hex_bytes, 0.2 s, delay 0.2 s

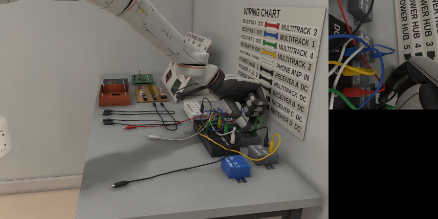R 280 370 847, 50 77 -40, 65 -3 76, 0, tips 23 54 155, 30 79 158, 9 64 90, -15 61 80, -32 59 72. Base. Camera 422, 0 34 94, 100 0 0

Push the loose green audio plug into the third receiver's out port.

800800800800800800F628008008007F58117FD8008048148017F184580D7EC80D800800800
